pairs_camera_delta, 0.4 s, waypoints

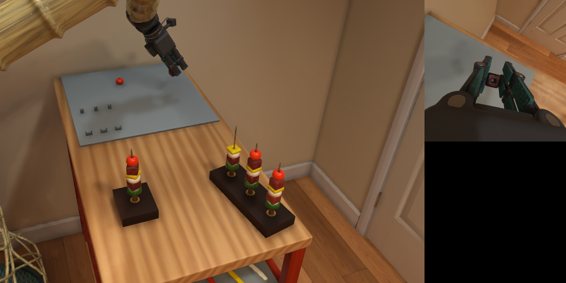R -118 -252 1463, 39 54 75, 56 51 -65, 26. Base. Camera 803, 5 -81 -59

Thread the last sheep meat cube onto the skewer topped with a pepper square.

position x=+41 y=+30 z=-89 rotation rx=-0.1 ry=-0.3 rz=-0.1 grip=-3 | base forward=+0 left=+0 turn_left=+0.0
